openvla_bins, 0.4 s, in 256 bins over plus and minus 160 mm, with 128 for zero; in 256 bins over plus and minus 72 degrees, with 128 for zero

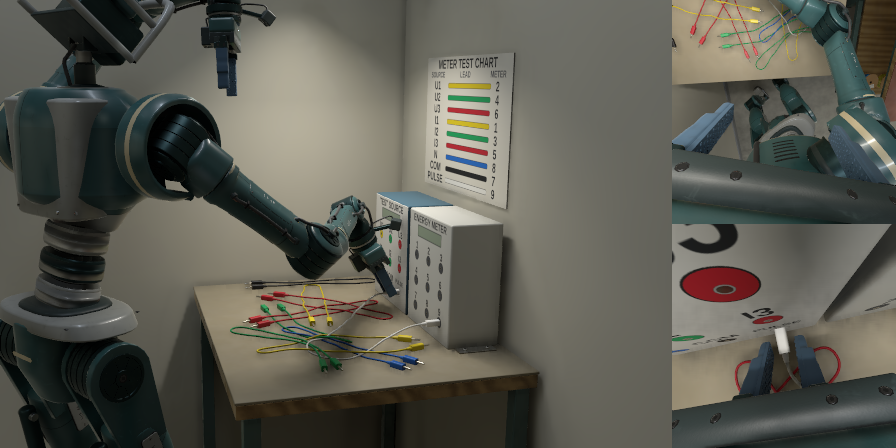R 120 149 1742, 45 84 30, 27 19 -94, 26. L -210 -267 1474, 4 100 5, 1 5 -100, 110. Base. Camera 520, 1 -98 -19

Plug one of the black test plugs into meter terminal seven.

119 120 126 128 128 128 60 128 128 128 128 128 128 255 128 128 128
